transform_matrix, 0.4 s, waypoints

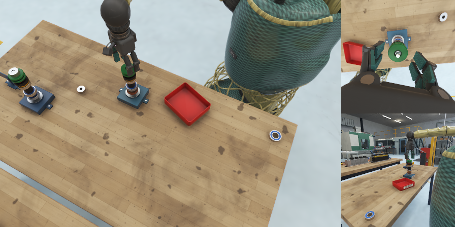R 701 0 226, 0 0 -100, 29 -96 0, 74. Camera 805 639 966, -20 -44 -87, -92 39 1
matrix: 0.958 0.286 0.001 0.701 0.286 -0.958 0.000 0.000 0.001 0.000 -1.000 0.226; gripper: 0.074

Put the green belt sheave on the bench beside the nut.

matrix: 0.958 0.286 0.000 0.701 0.286 -0.958 0.001 0.000 0.000 -0.001 -1.000 0.197
